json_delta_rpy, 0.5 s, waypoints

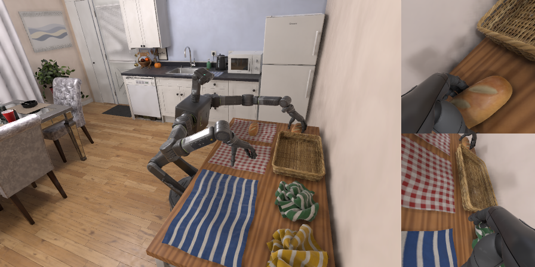R 491 -448 1023, 14 -10 -98, 58 81 0, 96, tips 15 -12 123, 21 106 124, 4 106 125, -13 107 122, -28 104 102. L 746 244 884, 0 1 -100, -98 17 0, 85, tips 15 3 125, 21 -97 125, 4 -98 126, -12 -97 122, -28 -97 106. Base. Camera 674 -1342 1674, -36 80 -48, 92 38 -6

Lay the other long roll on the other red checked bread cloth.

{"right": {"position": {"x": 0.1, "y": 0.1, "z": -0.1}, "thumb": {"thumb_x": -0.1, "thumb_y": 0.1, "thumb_z": 0.0}}, "left": {"position": {"x": 0.0, "y": 0.1, "z": -0.1}, "rotation": {"roll": 0.0, "pitch": 0.1, "yaw": 0.0}, "grip": 0.80, "thumb": {"thumb_x": -0.9, "thumb_y": -7.7, "thumb_z": 0.0}, "index": {"index_x": 0.0, "index_y": 0.6, "index_z": 0.0}, "middle": {"middle_x": 0.0, "middle_y": -0.9, "middle_z": 0.0}, "ring": {"ring_x": 0.0, "ring_y": 2.8, "ring_z": -0.1}, "little": {"little_x": -0.1, "little_y": 8.4, "little_z": 2.9}}, "base": {"forward": 0.2, "left": -0.2, "turn_left": 0.0}}
